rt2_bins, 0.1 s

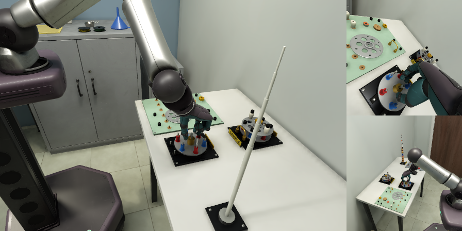R 468 -344 59, 0 0 -100, 98 18 0, 33, tips 15 23 125, 24 70 126, 7 71 126, -10 40 66, -22 39 60. Base. Camera 151 -760 486, 42 71 -57, 87 -48 4

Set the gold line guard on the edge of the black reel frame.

0 131 131 132 128 128 115 109 128 119 128 128 136 128 128 136 128 128 128 128 128 128 128 128 128 128
